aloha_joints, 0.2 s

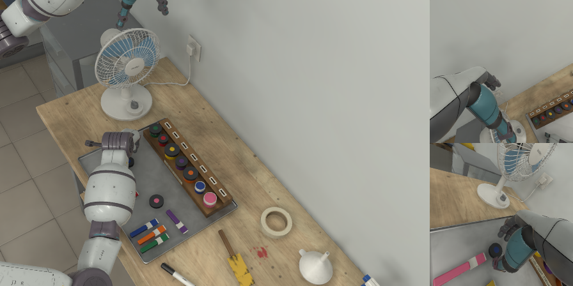R joints 54 27 -57 95 43 -65 15, 702 20 52, -1 -1 -100, 78 63 -1, 55, tips 21 20 153, 34 95 155, 9 96 155. L joints 91 15 -35 79 37 -110 32, 817 92 581, 0 0 -100, -100 0 0, 119, tips 21 14 152, 30 -130 154, 6 -130 154. Torso joints 561. Base. Camera 283 -814 1371, 44 43 -79, 80 -60 12
[1.589, 0.267, -0.611, 1.378, 0.642, -1.918, 0.552, 1.00, 0.021, 0.014, 0.152, 0.030, -0.130, 0.154, 0.006, -0.130, 0.154, 0.950, 0.468, -1.000, 1.652, 0.743, -1.130, 0.264, 0.46, 0.021, 0.020, 0.153, 0.034, 0.095, 0.155, 0.009, 0.096, 0.155, 0.561, 0.000, 0.000, 0.000]

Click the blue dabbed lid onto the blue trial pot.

[1.588, 0.267, -0.611, 1.377, 0.642, -1.918, 0.552, 1.00, 0.021, 0.013, 0.152, 0.030, -0.130, 0.154, 0.006, -0.130, 0.154, 0.946, 0.469, -0.997, 1.651, 0.746, -1.121, 0.262, 0.46, 0.021, 0.020, 0.153, 0.034, 0.095, 0.155, 0.009, 0.096, 0.155, 0.561, 0.000, 0.000, 0.000]
